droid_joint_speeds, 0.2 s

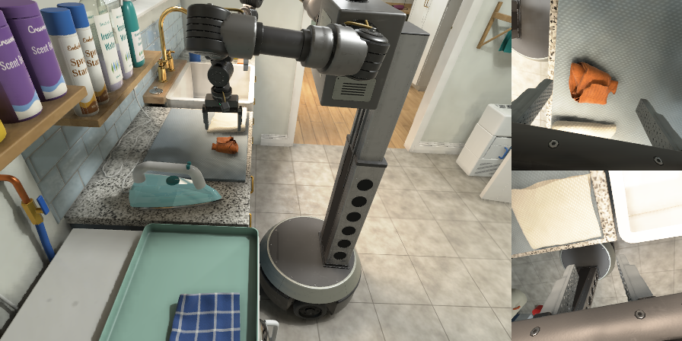R joints 118 59 -121 129 -67 11 -24, 406 -333 228, 0 17 -99, 5 -98 -17, 50. L joints 99 15 -114 112 -61 0 98, 451 84 143, 0 -10 -99, 100 5 -1, 108. Torso joints 848. Base. Camera 300 1041 681, 2 -80 -61, -100 -6 5

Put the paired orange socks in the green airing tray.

[0.00, 0.01, 0.00, -0.01, 0.00, 0.00, -0.02, 0.54, -0.19, -0.42, -0.08, -0.37, -0.08, -0.07, 0.11, 0.02, 0.000, 0.000, 0.000, 0.00]
